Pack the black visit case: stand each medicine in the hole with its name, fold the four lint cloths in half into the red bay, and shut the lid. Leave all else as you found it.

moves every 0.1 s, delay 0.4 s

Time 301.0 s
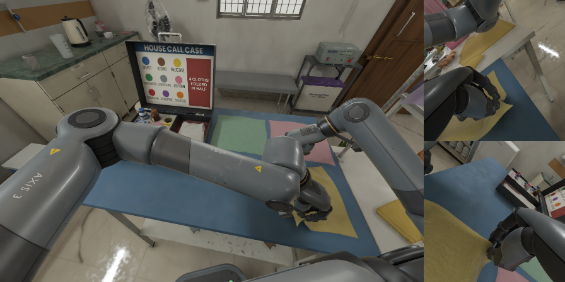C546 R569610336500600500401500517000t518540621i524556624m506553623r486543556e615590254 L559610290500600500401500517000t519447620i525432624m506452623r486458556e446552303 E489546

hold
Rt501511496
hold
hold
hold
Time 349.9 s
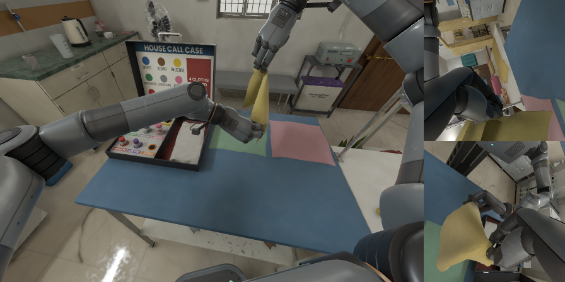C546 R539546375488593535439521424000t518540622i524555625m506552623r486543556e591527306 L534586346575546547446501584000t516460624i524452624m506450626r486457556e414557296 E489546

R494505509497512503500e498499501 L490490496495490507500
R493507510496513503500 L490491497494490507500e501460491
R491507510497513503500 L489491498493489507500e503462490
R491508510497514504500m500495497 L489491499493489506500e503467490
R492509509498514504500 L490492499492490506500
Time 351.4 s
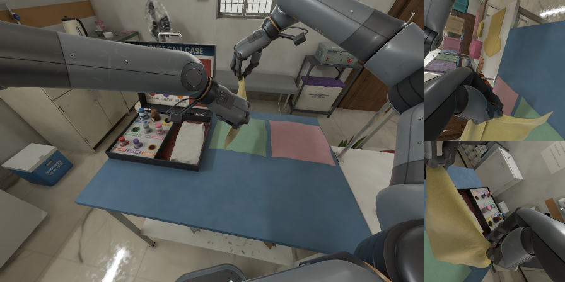C546 R527559390495597525401499485000t517540622i524555625m506552623r486543556e590531308 L517575343525583549410501543000t516460624i524452624m506450626r486457556e412512285 E489546

R488512505499513503500 L489494503489491503500e503496499
R488512504499514502500 L489495504489491503500e502499501
R490511503500512502500 L491496504491492503500e500503502
R493508502500508502500 L493498502494494502500e498505502
R496504501500505501500 L496499501496497501500e498504502
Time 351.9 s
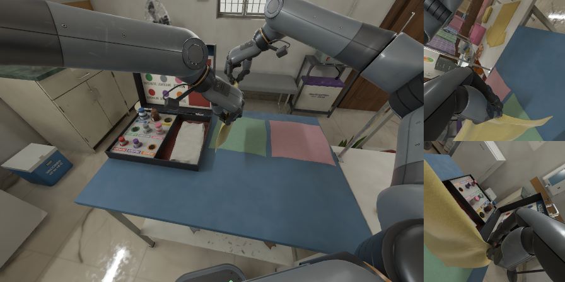C546 R521566393496597522401493511000t517540622i524555625m506552623r486543556e592533307 L511571344510593535403501525000t516460624i524452624m506450626r486457556e415506282 E489546

hold
L500499500
hold
hold
R500500500
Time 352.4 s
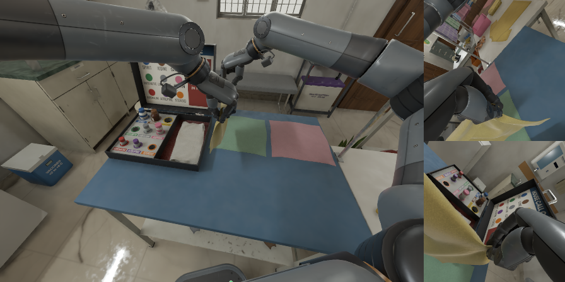C546 R517570394497598522404491527000t517540622i524555625m506552623r486543556e592533307 L507570345503597524401500514000t516460624i524452624m506450626r486457556e415507283 E489546

hold
hold
hold
hold
hold
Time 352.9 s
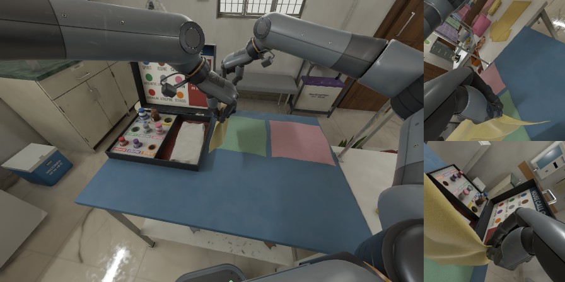C546 R517570395497598522404491527000t517540622i524555625m506552623r486543556e593533307 L507570345503597524401500514000t516460624i524452624m506450626r486457556e415507283 E489546

hold
hold
hold
hold
hold
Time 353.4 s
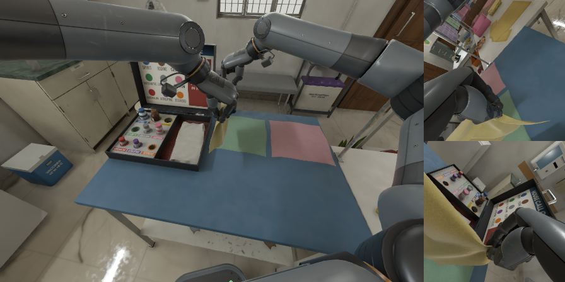C546 R517570395497598522404491527000t517540622i524555625m506552623r486543556e593533307 L507570345503597524401500514000t516460624i524452624m506450626r486457556e415507283 E489546

hold
hold
hold
hold
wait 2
R500501500 L500505499
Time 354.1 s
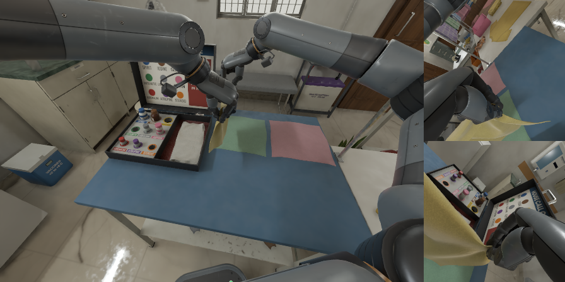C546 R517570395497598522404491527000t517540622i524555625m506552623r486543556e593533307 L507570345503597524401500514000t516460624i524452624m506450626r486457556e415507283 E489546

R500503499500501501500 L500511498
R500505499 L499515498
R500506498500501501500 L499518497
R499506498501501501500e503498497 L499520497
R500506498 L499519497500499499500
R499505498501501501500 L499519497e500503502
R499506498501502501500 L498519498e501502502
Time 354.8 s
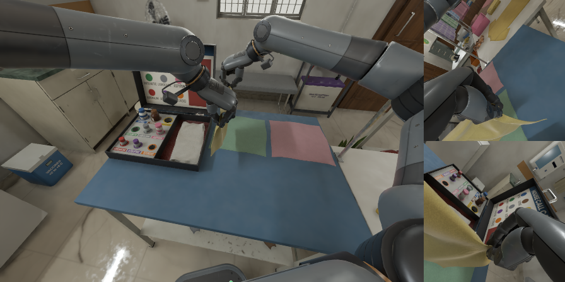C546 R517572394496597522405490528000t517540622i524555625m506552623r486543556e593533306 L507575344503597524401500514000t516460624i524452624m506450626r486457556e415508284 E489546

R497509498501503501500 L497519498
R495512498501503502500 L494518498
R490511499501502502500 L489514499
R484508500501501501500 L485510500
R481504501 L483505502
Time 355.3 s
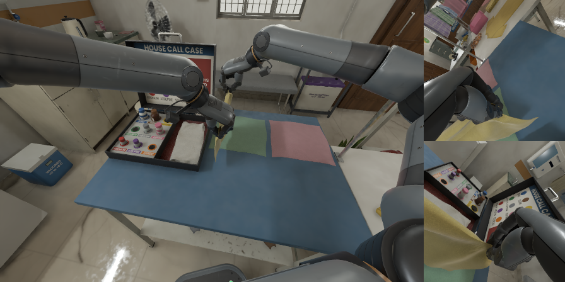C546 R517575393495597524406488531000t517540622i524555625m506552623r486543556e595533305 L506586343504597524401501513000t516460624i524452624m506450626r486457556e415511285 E489546

R480501502 L482502503
R480499503 L482500503e489503495
R480500503 L483500502e490502494
R481500503 L483500502e490503494
R481500503 L482500502e489505495
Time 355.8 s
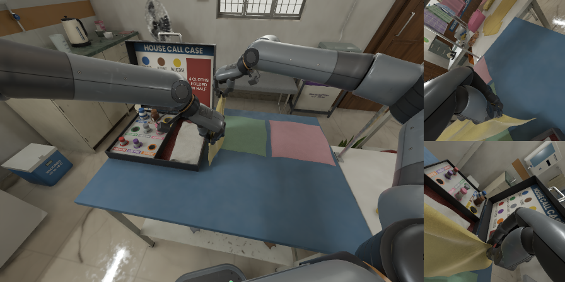C546 R509580394494597525407486533000t517540622i524555625m506552623r486543556e593535307 L499592343504597524401501513000t516460624i524452624m506450626r486457556e410514285 E489546

R481502503 L482502503e489505495
R481505503 L481504503e490505495
R482507503 L482507503e491506496
R483508503501501501500 L484508503e492506497
R484510503 L486509502e493507498
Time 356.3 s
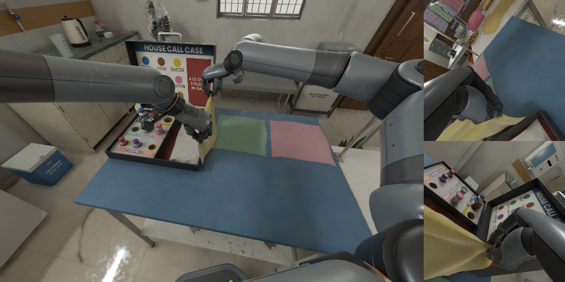C546 R498580395494597525407486533000t517540622i524555625m506552623r486543556e586535312 L489592345504597524401501513000t516460624i524452624m506450626r486457556e404516282 E489546

R485512502500501500500 L487509502e494506498
R485513502 L488509502e495505498
R485512503500501501500 L489509501e495505498
R485512502500501501500 L489509501e495506498
R485512502 L488509502e495506498
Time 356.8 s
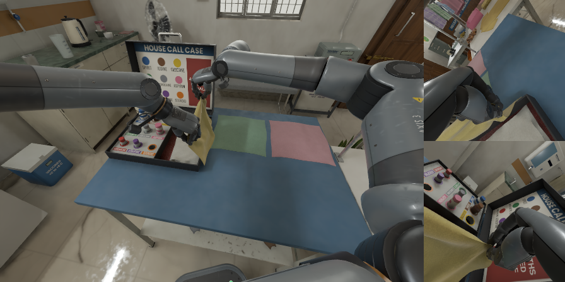C546 R489585397494596526407485534000t517540622i524555625m506552623r486543556e579537316 L480597346504597524401501513000t516460624i524452624m506450626r486457556e399520280 E489546

R485512502501501500500 L486511502e495507499
R485512503 L485511502e494507498
R485512503500501501500 L485511502e495507498
R485512502 L486511502e495507498
R485512502501501501500 L487510502e495507498
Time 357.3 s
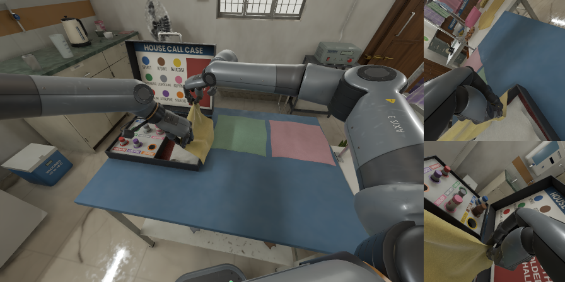C546 R480592399494597525408485536000t517540622i524555625m506552623r486543556e572540319 L473602348504597524401500513000t516460624i524452624m506450626r486457556e396523279 E489546

R485512502502502501500 L488508502500501500500e496505498
R485512502501502501500 L489508502
R486511502 L490508501500500500500
R489509501501501501500 L492505501
R493506501e492501502 L495503501
